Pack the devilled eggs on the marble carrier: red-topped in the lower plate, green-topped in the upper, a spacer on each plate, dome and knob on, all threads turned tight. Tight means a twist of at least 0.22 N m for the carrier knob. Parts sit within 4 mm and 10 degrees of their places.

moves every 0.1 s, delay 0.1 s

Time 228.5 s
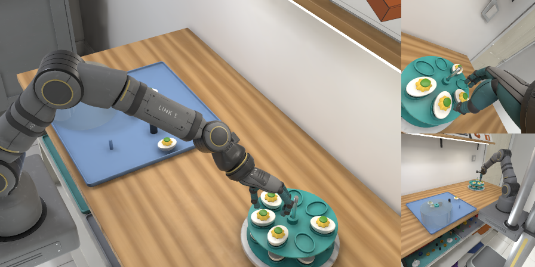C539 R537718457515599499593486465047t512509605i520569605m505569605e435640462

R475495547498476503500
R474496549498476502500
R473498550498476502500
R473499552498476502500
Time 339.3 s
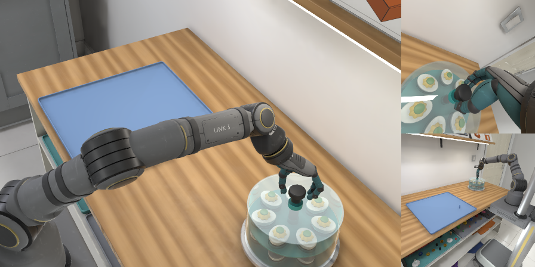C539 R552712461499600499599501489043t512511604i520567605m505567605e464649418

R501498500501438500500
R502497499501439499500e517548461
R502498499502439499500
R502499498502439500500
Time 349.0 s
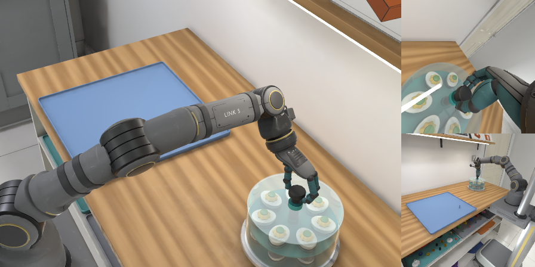C539 R553712461500600500575500434038t511512604i520563605m505563605e468654430

R499499500500438500500t501500500
R499499500500438500500m500501500e494504450
R500499500501438500500t501501500
R501498500501438500500
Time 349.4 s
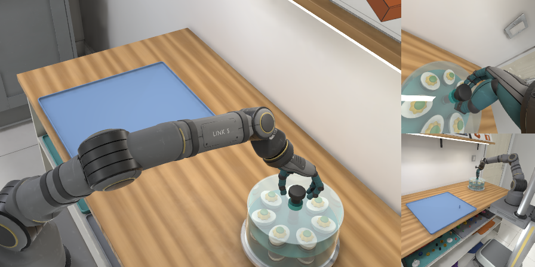C539 R552712461499600499600501500043t512511604i520566605m505566605e464649414

R502497499502438499500i500501500
R502497499502438499500
R502498498502438499500
R502499499501442500500
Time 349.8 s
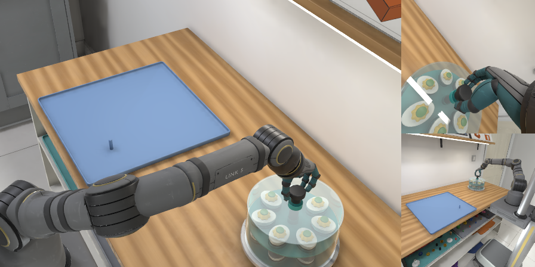C539 R552711461499600498575502566043t513512604i520567605m505567605e468662401

R501501499501446500500
R499501500501457500500
R498502501501473500500
hold
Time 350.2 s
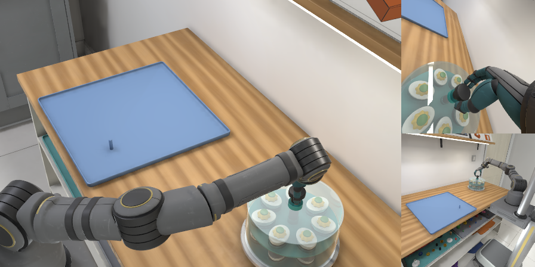C539 R553711460500600500522500598043t513512604i520567605m505567605e477676410

hold
R500499500
hold
hold
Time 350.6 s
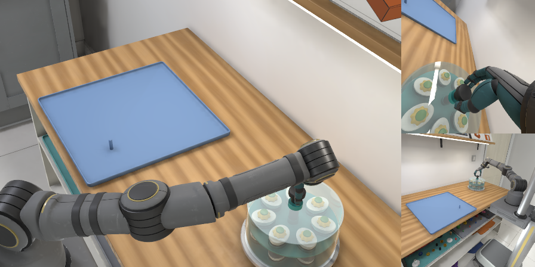C539 R552712461500600500511500599043t513512604i520567605m505567605e478677415

R500500500500502500500t500503500i500498500m500498500
R500500500500503500500t500505500i500495500m500495500
R500500499500507500500t500505500
R500499500500513500500t500504500i500496500m500496500e495497479
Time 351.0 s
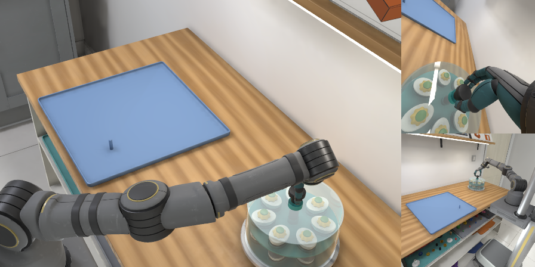C539 R552712461500600500513500599038t513514604i520565605m505565605e478677414

R500499499500529500500t500499500i500496500m500496500
R500499500500545500500i500501500m500496500
R499499499500556500500t501506499i499499500m500499500e474461467
R499501500501560500500t501513498i499496500m500497499
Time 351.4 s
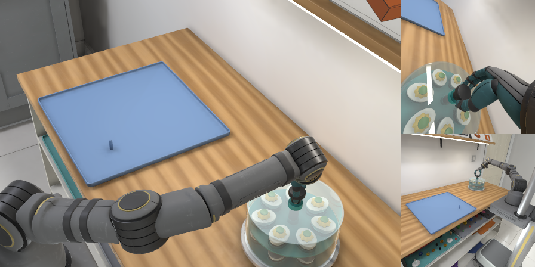C539 R553711461500600499540501591034t512515605i521562605m505561605e474673404

R499501500501561500500t502517497i499492499m500494498
R499501500501562499500t502515497m500493498e478447528
R500501500500562499500t503516496i499491498m500491497
R500501500500562499500
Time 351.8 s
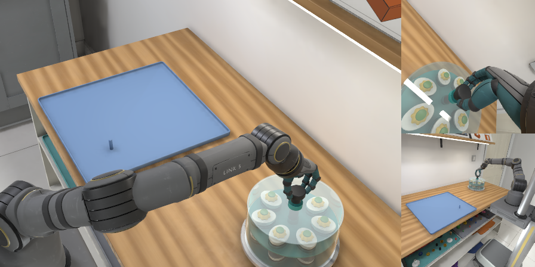C539 R552711461499600499590501543030t511518604i520561605m505561605e466656404

R501500500500562499500t504516496e500486549
R501500500500563499500
R501500500499563499500
R501500500499562499500
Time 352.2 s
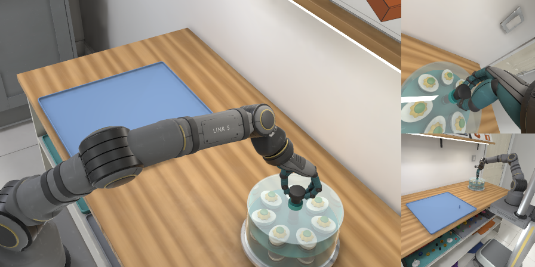C539 R552712461499600501596502473030t511518604i520561605m505560605e464649420

R501500500498558499500
R501500500499553500500
R500500501499543500500
R500500500499527500500t506518496m500493498
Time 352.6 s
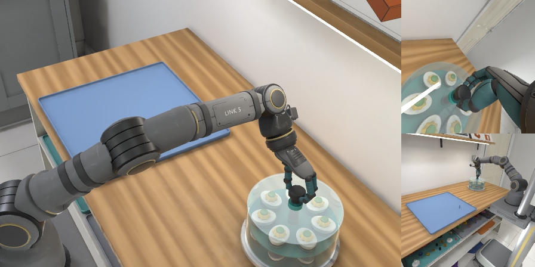C539 R553711461500600501557501418030t510517604i520560605m505559605e470659436

hold
R500500500
hold
hold
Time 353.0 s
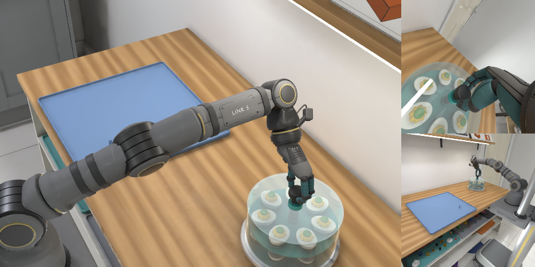C539 R552711461500600501537501407030t511517604i520560605m505559605e473667444

R501500500500499500500t503510498i499496499m500496499
R501500500500497500500t500501500i500499500m500499500
R501500500500493500500t500499500i500501500m500501500
R501500500500486500500t500499500i500502500m500502500e497483482
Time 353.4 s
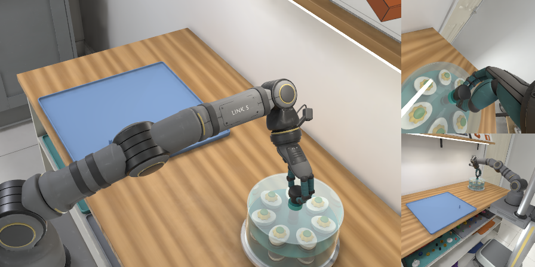C539 R552711461500600501538500407031t511516604i520560605m505560605e473667444

R501500500500470500500t500499500i500502500m500502500
R500500500500455500500t500498500i500503500m500503500
R499499500500444500500t501496500i500504500m500505500
R498499500500440500500i500504500e479466450
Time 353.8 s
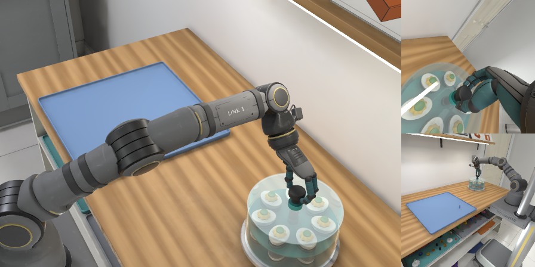C539 R553712461500600500563500422037t511513604i520563605m505562605e470658435

R498499500500438500500t501498500
R499499500500438500500t501500500
R499499500500438500500e494504450
R500499500501438500500
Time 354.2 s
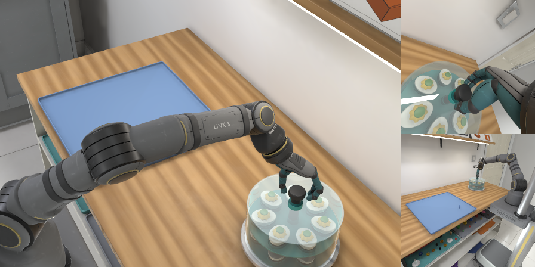C539 R552712461499600500598501482043t512511604i520566605m505566605e464649419

R501498499501438500500t500501500
R502497499501438499500
R502498499501438499500
R502499499502439500500
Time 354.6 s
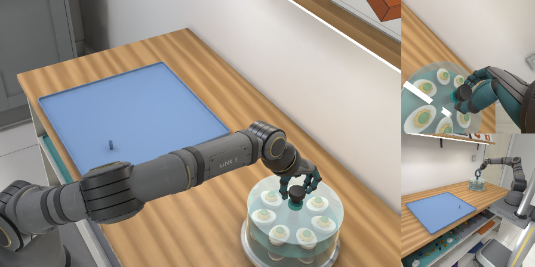C539 R552712461499600498586502551042t513512604i520567605m505567605e466657403

R502500498502442500500
R501501499501446500500
R500501500501457500500
R499501501501474500500
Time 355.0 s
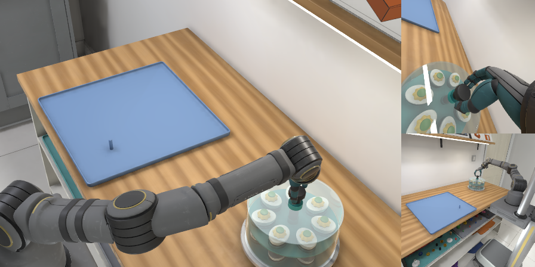C539 R553711460500600499534501594042t513512604i520567605m505567605e475673406

hold
R499500500
hold
hold
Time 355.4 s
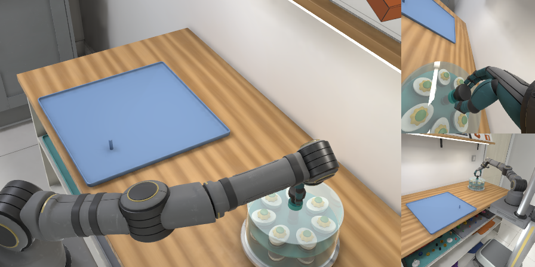C539 R553712461500600500512500599042t513512604i520567605m505567605e478677414

R500500500499501500500t500503500i500497500m500497500
R500499500499503500500t500505500i500495500m500495500
R500499500500507500500t500505500i500495500
R500499500500514500500t500504500i500495500m500495500e495497478
R500499499500529500500t500501500i500498500m500495500
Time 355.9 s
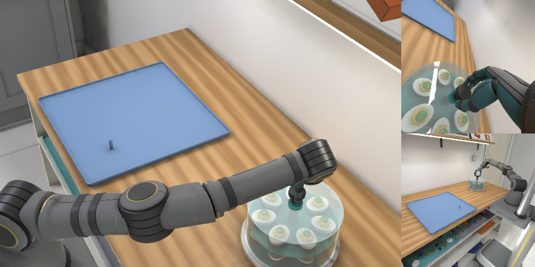C539 R553712461500600499515501599034t513515604i520562605m505562605e477676413

R500499499500544500500t501502500i500499500m500499500
R499500499500555500500t502509499i499496500m500497499
R498501500501560500500t502516497i499493499m500495498
R499501500501561499500t502516496i499492498m500494497e474445509
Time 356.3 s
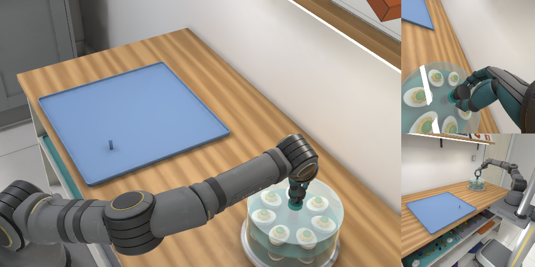C539 R553711461499600498555502583032t512516604i520561606m505561605e472669402

R499501500501562499500t503517496i499490498m500491498
R500501500501562499500
R500500500501562499500e491471548
R500500500500562499500m499491497
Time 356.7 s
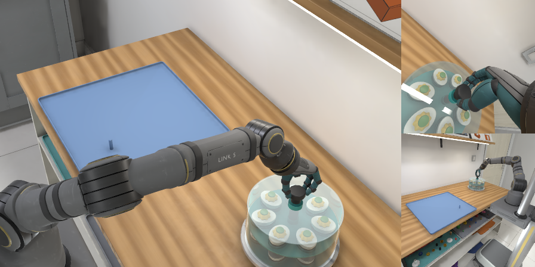C539 R552712461499600499596501526030t511518604i520561605m506561605e464652408

R501500500500562499500
R501500500499563499500
R501500500499562499500e520528548
R501500501499558499500
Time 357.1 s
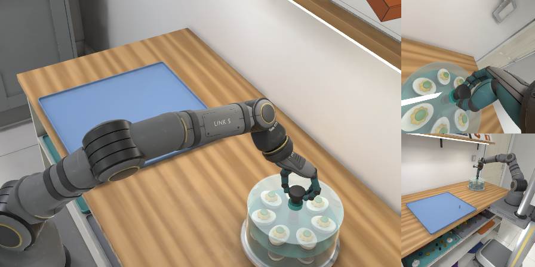C539 R552712460499600501590502456030t512517604i520560605m505560605e465650424

R501500500499553500500
R500500500499543500500
R499500501499527500500t506518496i499493498m500494498
hold
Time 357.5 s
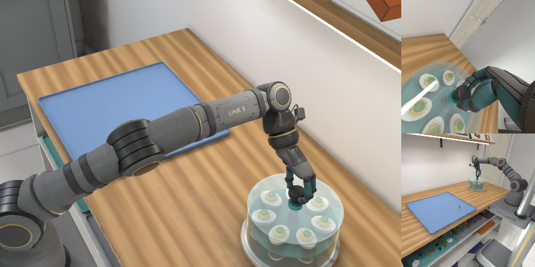C539 R553712461500600501547501412030t510517604i520559605m505559605e472663440

R500500500
hold
hold
Rt503514497i499493498
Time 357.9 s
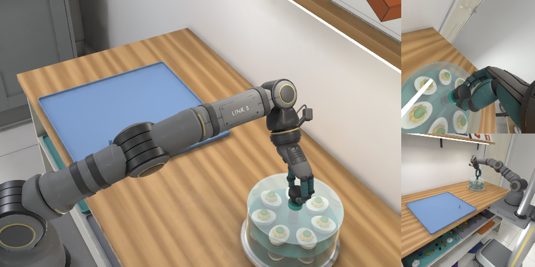C539 R552712461500600501537501407030t512517604i520560605m505560605e473667444

R501500500500497500500t501505499i500497499m500498499
R501500500500493500500t500499500i500501500m500501500
R501500500500485500500t500499500i500501500m500501500
R501500500500470500500t500499500i500502500m500502500
R500500500500455500500t500498500i500503500m500503500e484458457
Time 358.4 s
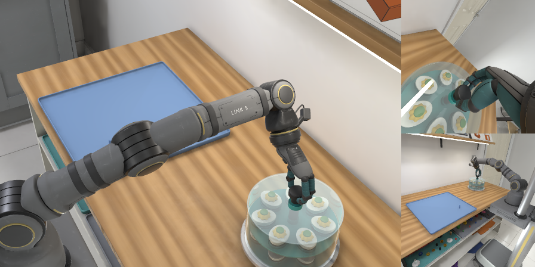C539 R553712461500600501544501410033t512515604i520561605m505561605e472664441

R499500499500445500500t500496500i500505500m500505500
R498499499500440500500t500496500
R499499500500438500500t501498500e482477452
R499499501500438500500t501500500
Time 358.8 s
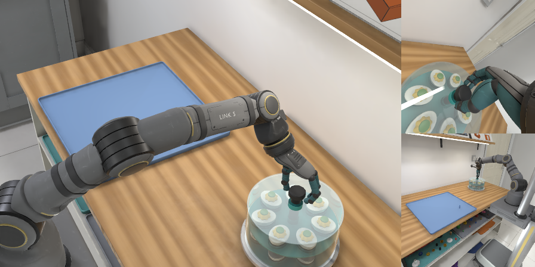C539 R553712461499600500585501448041t512512604i520566605m505566605e466651427

R500499500501438500500m501501500
R500499500501438500500e503520448
R501498499501438499500
R502497499501439499500
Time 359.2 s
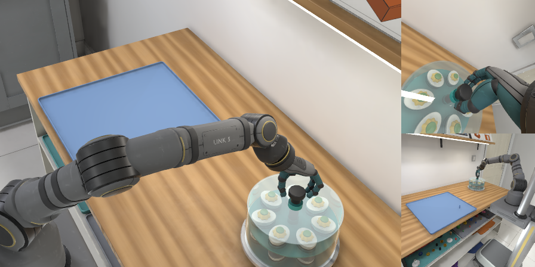C539 R552713461498600499598502518043t513511604i520566605m505567605e464650411

R502497498502439499500
R502498498502439500500
R502500498502442500500
R501501499501446500500
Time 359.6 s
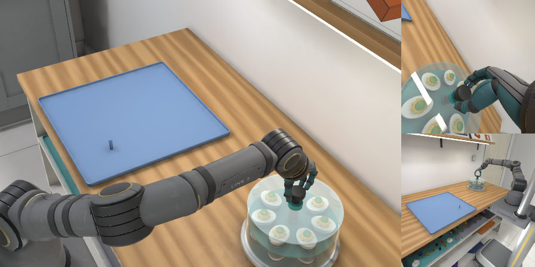C539 R552711461500600499563501578043t513512604i520566605m506567605e470666401

R500502500501457500500
R498501501500474500500
hold
R499500500
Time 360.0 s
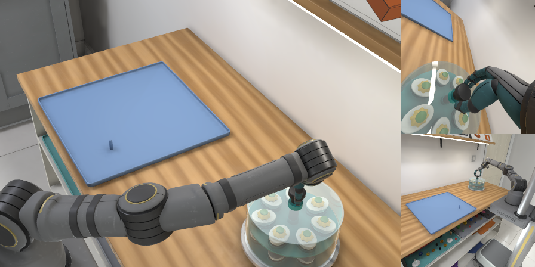C539 R553712461500600500515500599043t513512604i520566605m506567605e477676413

hold
R500500500500500500500
Rt500503500i500497500m500498500
R500499500500501500500t500505500i500495500m500495500
R500499500500503500500t500505500
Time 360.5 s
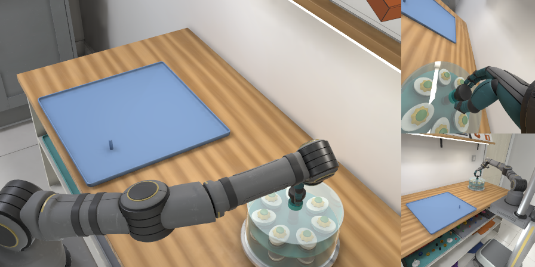C539 R552712461500600500512500599042t513512604i520566605m506567605e478677414

R500500500500507500500t500504500i500495500m500495500
R500500499500513500500t500504500i500496500m500496500e495497479
R501499499500529500500t500500499i499500500m499500500
R501499499500545500500t501506499i499498499m500498499
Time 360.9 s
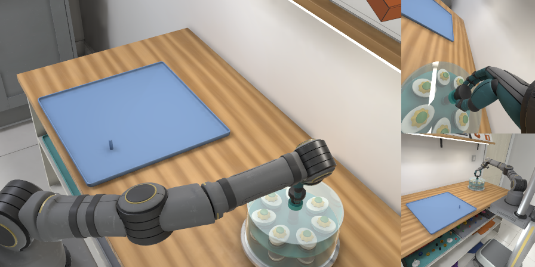C539 R552712461500600499519501598033t512516605i520561605m506562605e477676411

R500500500500556500500t502512498i499495499m500495499
R498500500501560500500t502516497i499492499m500493498e473451487
R498501501501561499500i499492499
R499501501501561499500t503516496i499490498m500493498
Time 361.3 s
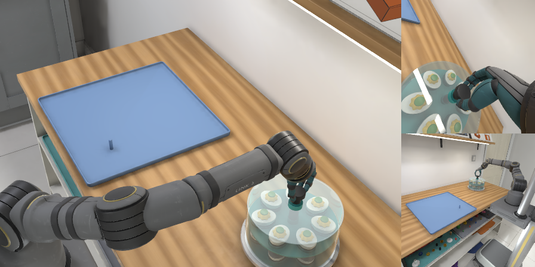C539 R553712460499600498570502572030t512518604i520561605m506560605e469664401

R499501501501561499500t504516497
R500500501501562499500e491471548
R500500501500562499500
R501500501499563499500
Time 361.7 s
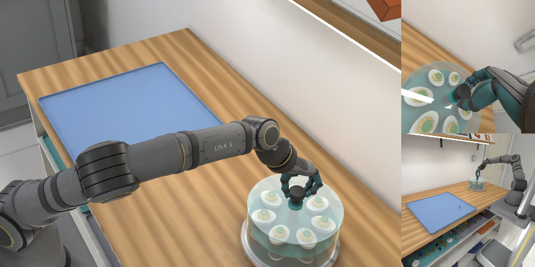C539 R552712460499600500600501509030t511518604i520561605m506560605e463649413

R501500501499563499500
R501500501499562499500
R501500501499557499500e521538547
R501500501499553500500t506517496i499493499
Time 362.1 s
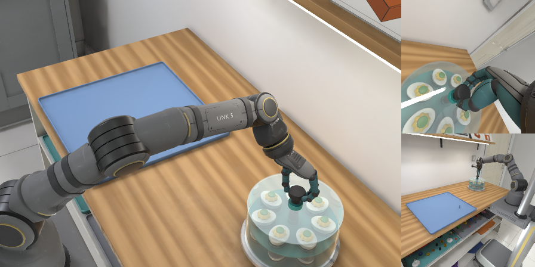C539 R552712460499600501580501440030t511517605i520560605m506559604e467652429

R501500501499543500500
R500500501499527500500
hold
Rt508518496m499494498
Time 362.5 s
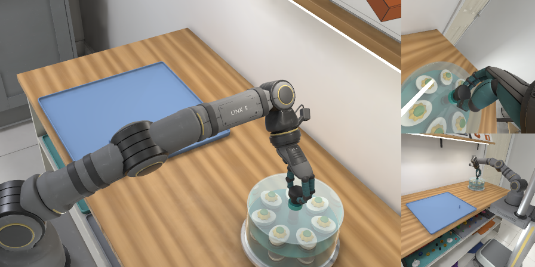C539 R552712461500600501540501408030t510517604i520560605m506559605e472666443

hold
hold
R501500500
hold
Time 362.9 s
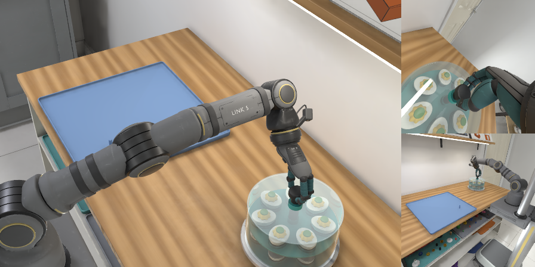C539 R552712461500600501537501407030t512517604i520560606m505559605e473668444

hold
hold
R501500500500499500500t506516496m500495498
R502501500500497500500t503507499i500496499m500498499
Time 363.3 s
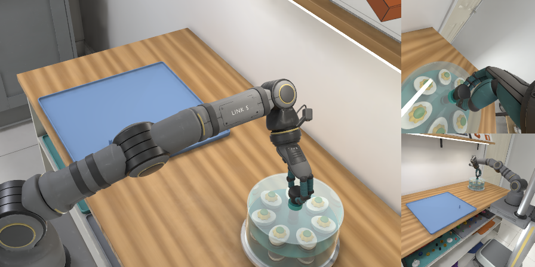C539 R552712461500600500537500407030t512517605i520560606m504559605e473667444

R502501500500492500500t500499500i500501500m500501500
R502501500500485500500t500499500i500501500m500501500
R502501500500470500500t500499500i500502500m500502500
R500500500500455501500t501499500i500503500m500502500
